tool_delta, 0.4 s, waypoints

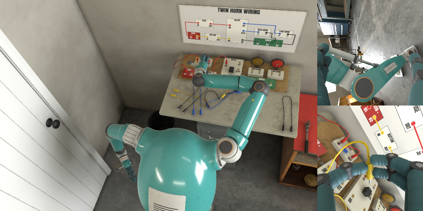R 48 1271 1169, 14 36 92, 55 -80 23, 4, tips 0 -12 129, 12 8 131, -12 10 131. L -478 1885 702, 40 38 -83, -21 93 32, 126, tips 0 75 145, 12 -74 147, -12 -74 147. Base. Camera 2340, -13 82 56, 99 16 0

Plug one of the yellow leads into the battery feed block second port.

R527422571520540508496t500508496i500493497m500493497 L500500500 B500500500
